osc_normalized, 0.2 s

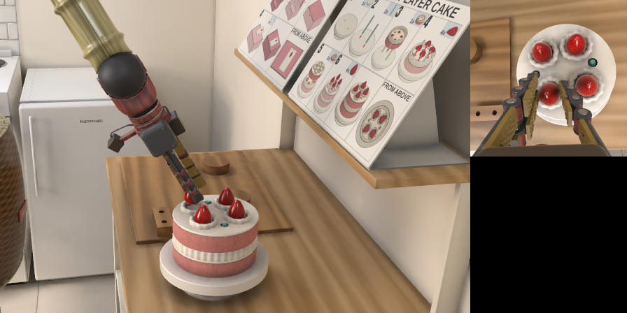R 569 -108 1087, 46 18 -87, 15 -98 -13, 30. Base. Camera 551 -1205 1611, 8 92 -38, 100 -7 4

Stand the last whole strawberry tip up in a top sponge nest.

[0.007, 0.005, -0.054, 0.000, 0.000, 0.000, 0.59, 0.000, 0.000, 0.000]
